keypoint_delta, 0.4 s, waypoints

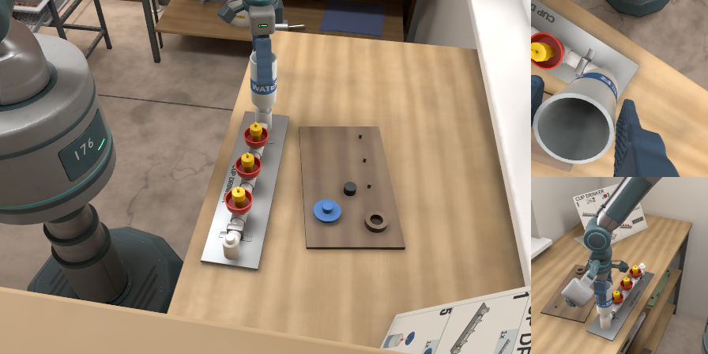R -9 626 883, 1 100 -1, -9 1 100, 72. Base. Camera 795, 0 75 66, 100 0 0

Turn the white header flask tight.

R475500484570500546430500458 B501500500
